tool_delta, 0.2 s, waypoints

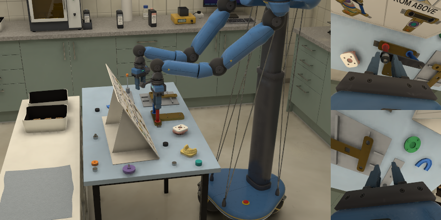R -150 959 2384, 0 100 0, -70 0 -71, 33. L -42 952 2103, 0 100 0, -29 0 96, 34. Base. Camera 1065, 0 42 91, 100 0 0

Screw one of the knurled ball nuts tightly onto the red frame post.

R500500500 L499500500500500473500 B500500500
